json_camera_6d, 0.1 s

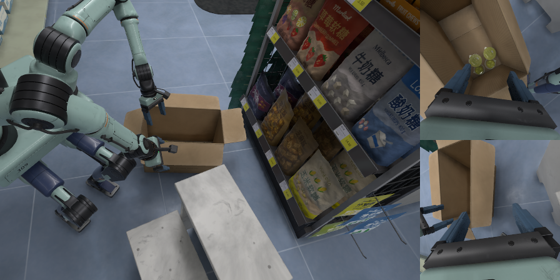R -181 59 976, 19 18 97, 22 95 -22, 94. L -249 -105 1186, 9 76 65, -56 58 -59, 80. Camera 1259, 13 -59 -80
{"right": {"position": [-0.181, 0.059, 0.976], "rotation": [0.958, -0.253, -0.138, 0.220, 0.951, -0.218], "gripper": 0.094}, "left": {"position": [-0.249, -0.105, 1.186], "rotation": [0.823, 0.308, -0.477, -0.560, 0.577, -0.595], "gripper": 0.080}}

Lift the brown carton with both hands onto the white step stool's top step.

{"right": {"position": [-0.180, 0.038, 1.026], "rotation": [0.967, -0.215, -0.138, 0.144, 0.904, -0.402], "gripper": 0.094}, "left": {"position": [-0.223, -0.151, 1.207], "rotation": [0.842, 0.198, -0.501, -0.474, 0.716, -0.513], "gripper": 0.094}}
